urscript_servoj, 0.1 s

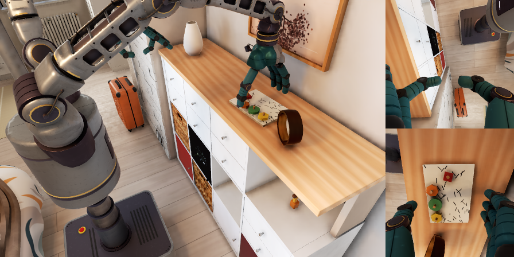R joints -4 52 -7 61 -16 67 0, 862 -238 1206, 0 0 -100, 100 9 0, 201, tips 0 -115 233, 37 114 235, 0 114 235, -37 114 235. L joints 14 -1 12 131 -26 48 6, 462 280 1301, 6 -2 -100, -99 14 -7, 44, tips 0 37 208, 37 -164 207, 0 -35 211, -37 -164 207. Torso joints 298. Camera 205 -1015 1834, 29 72 -64, 90 -43 -7
servoj([-0.0619, 0.9138, -0.1242, 1.0649, -0.2705, 1.1744, 0.0029]) # right
rq_move(1) # right
set_thumb([0.000, -0.115, 0.233]) # right
set_index([0.037, 0.114, 0.235]) # right
set_middle([0.000, 0.114, 0.235]) # right
set_ring([-0.037, 0.114, 0.235]) # right
servoj([0.2428, -0.0109, 0.2146, 2.2810, -0.4484, 0.8419, 0.1129]) # left
rq_move(199) # left
set_thumb([0.000, 0.037, 0.208]) # left
set_index([0.037, -0.164, 0.207]) # left
set_middle([0.000, -0.035, 0.211]) # left
set_ring([-0.037, -0.164, 0.207]) # left
set_torso([0.298])

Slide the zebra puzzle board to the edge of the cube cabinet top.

servoj([-0.0522, 0.9284, -0.1269, 1.1003, -0.2731, 1.1207, 0.0068]) # right
rq_move(9) # right
set_thumb([0.000, -0.108, 0.236]) # right
set_index([0.037, 0.109, 0.237]) # right
set_middle([0.000, 0.109, 0.237]) # right
set_ring([-0.037, 0.109, 0.237]) # right
